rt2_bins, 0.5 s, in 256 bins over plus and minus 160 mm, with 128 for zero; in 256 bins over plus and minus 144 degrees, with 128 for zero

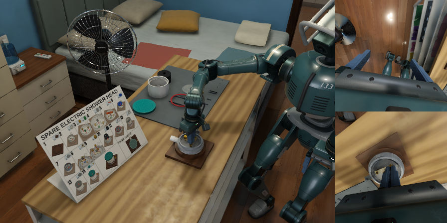R 549 -225 892, 0 -1 -100, 98 19 0, 4. L 435 276 1037, 1 0 -100, 22 -98 0, 110. Base. Camera 1212 490 1802, -47 -63 -61, -80 60 0

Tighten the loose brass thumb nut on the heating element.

0 128 128 133 128 128 126 209 128 128 128 128 128 128 0 128 128 128
